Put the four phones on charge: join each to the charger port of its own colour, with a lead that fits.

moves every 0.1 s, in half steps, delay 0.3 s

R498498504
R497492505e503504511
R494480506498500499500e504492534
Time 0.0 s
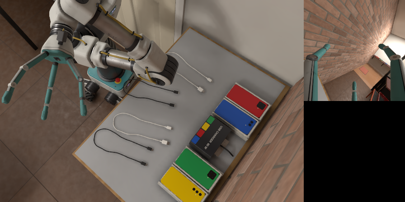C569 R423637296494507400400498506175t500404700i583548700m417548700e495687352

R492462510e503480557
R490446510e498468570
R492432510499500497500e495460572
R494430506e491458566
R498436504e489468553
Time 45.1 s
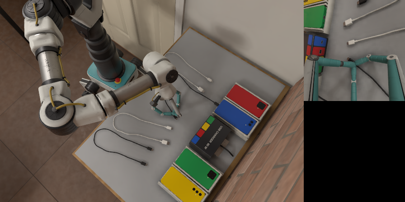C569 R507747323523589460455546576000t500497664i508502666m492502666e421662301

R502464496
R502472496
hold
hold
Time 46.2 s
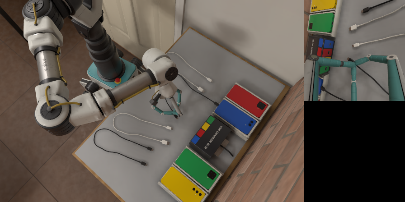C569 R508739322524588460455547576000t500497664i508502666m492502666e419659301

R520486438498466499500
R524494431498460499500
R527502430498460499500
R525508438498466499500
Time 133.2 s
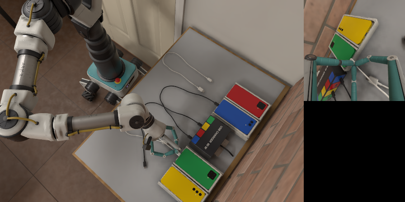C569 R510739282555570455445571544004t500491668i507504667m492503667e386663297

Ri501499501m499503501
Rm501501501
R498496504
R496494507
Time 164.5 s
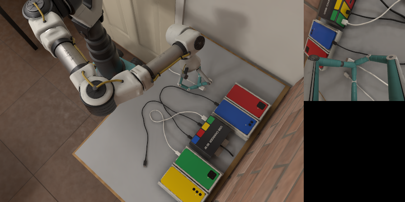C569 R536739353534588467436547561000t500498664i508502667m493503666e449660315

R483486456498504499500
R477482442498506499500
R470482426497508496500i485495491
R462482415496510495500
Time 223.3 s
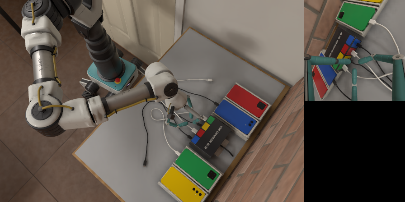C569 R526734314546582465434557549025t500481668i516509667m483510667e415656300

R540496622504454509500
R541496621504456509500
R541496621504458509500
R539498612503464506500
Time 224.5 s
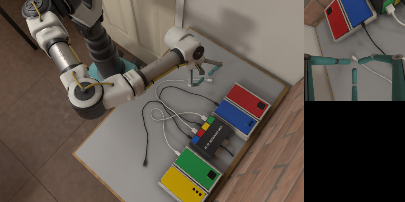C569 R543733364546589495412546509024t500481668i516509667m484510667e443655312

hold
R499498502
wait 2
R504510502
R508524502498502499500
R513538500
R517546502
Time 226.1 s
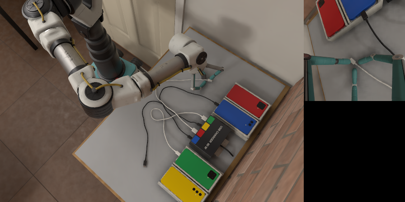C569 R547745365546588494412547510024t500481668i516509667m484510667e447661314

R499504502t500505500i496498501m504498501
Rt500505500i496498501m504498501
Rt500505500i496498500m504498500
Rt500505500i496498500m504498500
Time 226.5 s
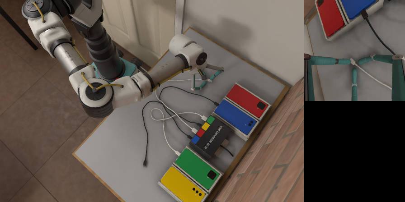C569 R548746365547588494412547510023t500482668i515509667m485509667e447662314

R501502503t500505500i496498501m504498501
R501504503t500505500i496498501m504498501
R501508503t500505500i496498501m504498501
R501512503t500505500i500501500m500501500
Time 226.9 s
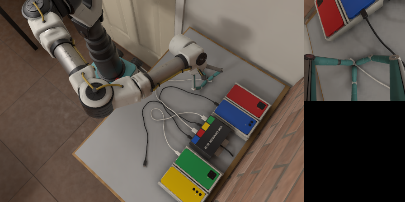C569 R548746365547588494412547510009t500489668i510505667m490505667e447662314

R501514503t500503498i496498498m504498498
R499516502t500506496i492496495m508496495
Rt500508494i488494493m511494493
hold
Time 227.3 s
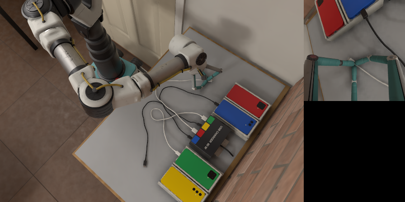C569 R548746365547588494412547510003t500494668i508504668m492504668e447662314

R502512501500500500500t500506497
R502512501
hold
hold
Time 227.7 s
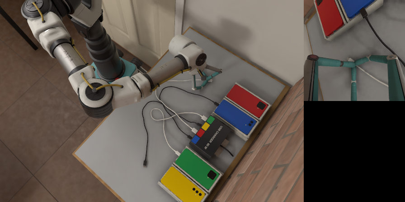C569 R547747365547588494412547510000t500497664i508502666m492502666e447663314

R502506501
R502500501
R502494501
R501488503
R501478503
R501466503
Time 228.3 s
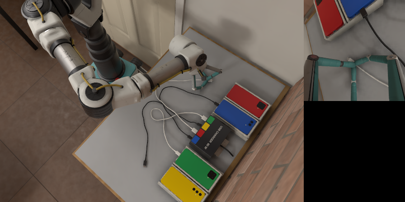C569 R548747365546588495412547510000t500497664i508502666m492502666e447663314

R504462500e500478500
R505464498
R505474498
hold
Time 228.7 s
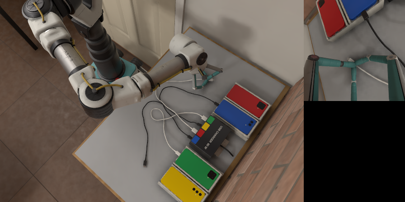C569 R548744365547588494412547510000t500498664i508502667m492503666e447661314

hold
hold
hold
hold
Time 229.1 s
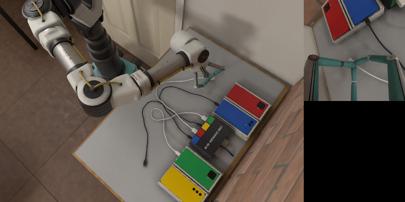C569 R549740365547588494412547510000t500498664i508502667m492503666e447658314

R498498504
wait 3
R508492498500512500500
R517486493500522500500
R524482490500534500500
R524484490500538500500
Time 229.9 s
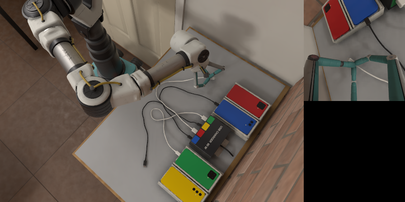C569 R549740365547588494412547510000t500498664i508502667m492503666e447658314

R524488490498542499500
R523492492498542499500
R523494492498542499500
R521498491498542499500
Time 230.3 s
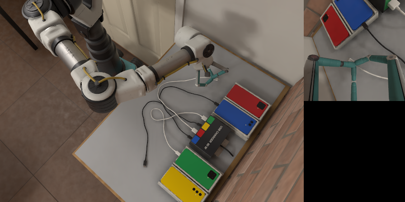C569 R552737362545588486416547526000t500498664i508502667m492503666e451657317

R522500489498542499500
R524504490500540500500
R526506487500536500500
R526508487500530500500
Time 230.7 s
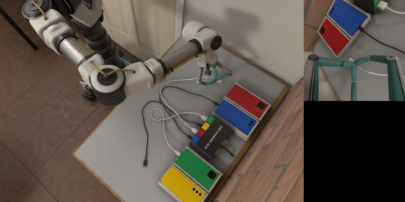C569 R556737359541588476424548545000t500498664i508502667m492503666e457656322

R518506492
R509502496498510499500
hold
hold
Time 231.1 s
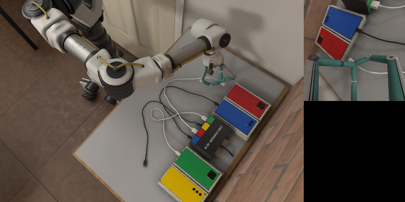C569 R559738357536588469433547558000t500498664i508502667m492503666e462657328

hold
hold
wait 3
R506500497500498500500
R512504491501496498500
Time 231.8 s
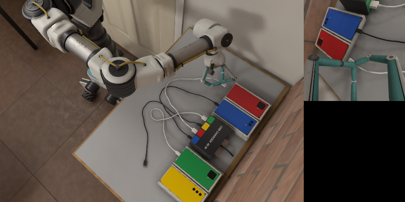C569 R560739356534588467436548560000t500498664i508502667m492503666e464658330

R517506486503496499500
R517506486503496499500
R515504490500496500500
R511502492
R506500497
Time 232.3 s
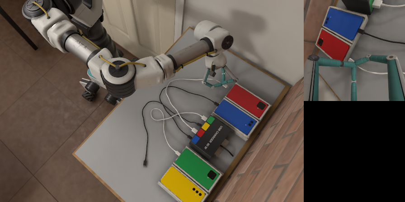C569 R562739355535588468435548559000t500498664i508502667m492503666e463658329

hold
hold
hold
hold
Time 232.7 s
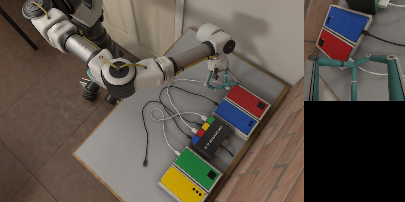C569 R564740353536588469434548558000t500498664i508502667m492503666e464659329

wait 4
R500498500
hold
R503498499
R504498497
hold
hold
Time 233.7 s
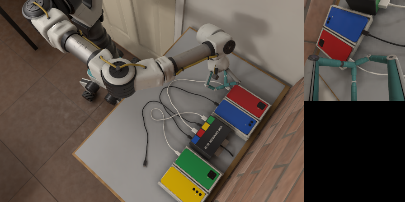C569 R564740353536588469434548558000t500498664i508502667m492503666e464659329

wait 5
Rt500507495i484493490m516492491
R503498499t500509494i483492489m517491490
R504498497i482492489m518491489
R506498497
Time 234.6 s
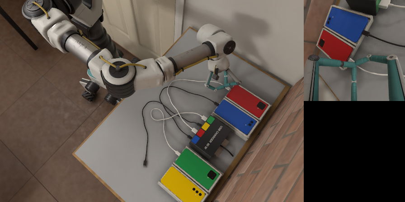C569 R564740352536588469434548558000t500498664i508503667m492503666e464659329

R507500495
R510500494
R511500492
R512500491
R512498491
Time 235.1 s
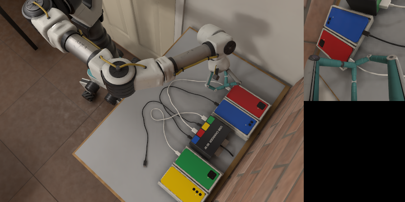C569 R565740352536588469434548558000t500499663i508503667m492503666e464659330

R512498491i482491489
R513498489
hold
R512500491
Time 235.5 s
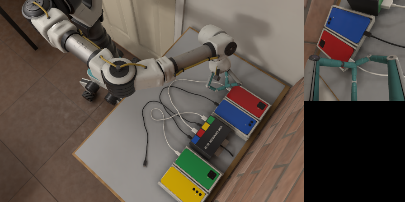C569 R566740352536588469434548558000t500500663i508504666m492504666e464660330

hold
R507500495
R503500499
R499500502
R496498503
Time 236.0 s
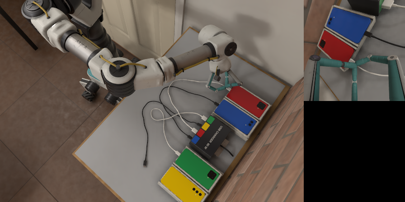C569 R566740351536588469434548558000t500501663i508505666m492505665e464660330

hold
R499498502
hold
hold
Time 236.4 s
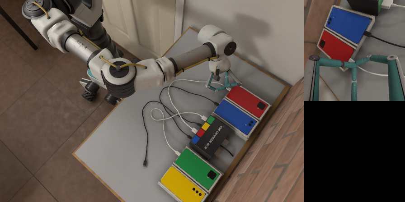C569 R566740352536588468434548558000t500500663i508503666m492503666e464660330

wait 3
R499498502t500505496i484493490m515492491
R498498504t500496500i493498495m506498496
R497498505t500486503i504504499m496504500
R494494506t500484504i508507501m492507502
R488482509i509508502m491507502
R482470508i505504502
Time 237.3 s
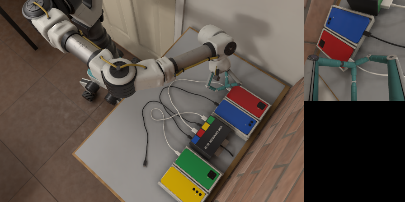C569 R565740352536588468434548558001t500496664i508502666m492503666e464660330

R468462496500504500500m499501500e483472481
R453462481500508500500i500499500e468474467
R434470457500514500500e454476455
R419482440502518501500m500499500
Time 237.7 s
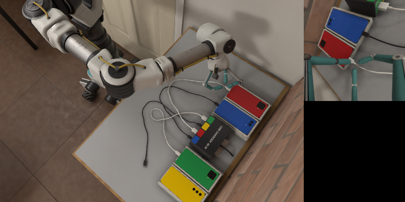C569 R564739352536588469434548558024t500482667i516510667m484510667e463658329

R409490425502524501500
R404496421501528503500
R404498418499532502500
R404498418499534502500
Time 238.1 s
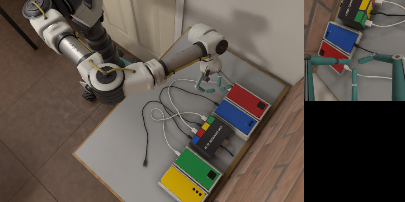C569 R553733345534588466439548563024t500482667i516509668m484509667e457654322

R404496418499536502500
R404496418499538502500e429492459
R404496418500540500500
R404496418500540500500
